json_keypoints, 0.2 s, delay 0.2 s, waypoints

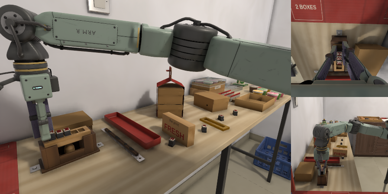R 756 410 95, 1 0 -100, 100 7 1, 15. Camera 303 416 291, 79 -55 -27, -58 -82 0
{"arm": {"points": [755.0, 410.0, 215.3, 739.1, 408.3, 95.1, 773.7, 410.8, 95.5]}}

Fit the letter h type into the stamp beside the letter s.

{"arm": {"points": [756.5, 408.7, 209.8, 746.7, 408.6, 89.8, 766.7, 410.0, 89.8]}}
